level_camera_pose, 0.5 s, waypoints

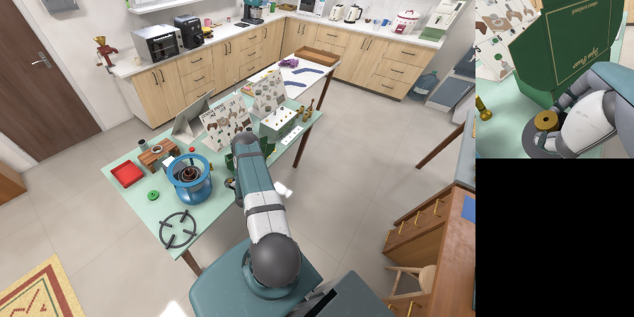R -41 942 641, -61 66 44, 59 0 81, 12, tips 15 27 124, 15 63 125, 7 44 63. Base. Camera 1063, 0 76 66, 100 0 0
R490736410439566544559500581012t500500500i500500500m500500500 B500500500

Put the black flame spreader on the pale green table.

R492755410439566545560501580000t501516496i502485495
